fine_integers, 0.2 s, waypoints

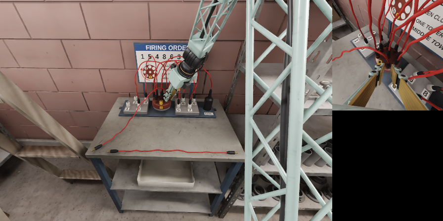R 825 12 136, 45 24 -86, 45 -89 -2, 26. Base. Head -12 37. Camera 66 192 612, 78 -17 -60, -21 -98 0
82475,1155,13639,-28241,-6598,-7684,2554,0,0,0,-2110,6428

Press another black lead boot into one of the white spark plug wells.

80324,185,15039,-28234,-6571,-7699,2555,4,-16,0,-2124,6427
